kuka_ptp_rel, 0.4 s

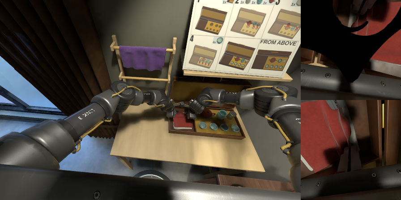R joints 74 27 -114 82 -45 -24 52, 584 -236 41, 30 0 -95, 95 -2 30, 3. L joints 70 -13 -122 48 -27 -3 62, 586 -140 41, 27 -43 -86, -95 2 -30, 3. Torso joints 889. Base. Head 5 52. Camera 126 6 758, 62 5 -78, 8 -100 0

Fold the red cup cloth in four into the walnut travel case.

R: PTP_REL {A1 -0.12, A2 0.16, A3 -0.05, A4 0.24, A5 0.51, A6 -0.50, A7 -0.18}
R: GRIP(35.9)
L: PTP_REL {A1 0.01, A2 -0.08, A3 0.04, A4 -0.12, A5 -0.08, A6 0.14, A7 0.00}
L: GRIP(35.5)
